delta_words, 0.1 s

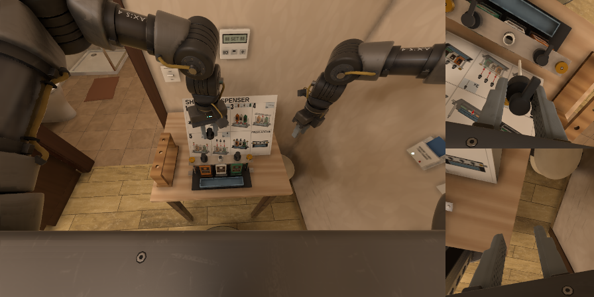R 313 485 403, 0 100 0, 88 0 48, 34. L -46 424 347, 0 100 0, -95 0 -32, 29. Base. Head 0 56. Camera 1495, 0 83 56, 100 0 0

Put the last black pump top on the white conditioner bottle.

R right 0 tipaway 0 L right 31 near 17 ccw 2 close 29 B500500500
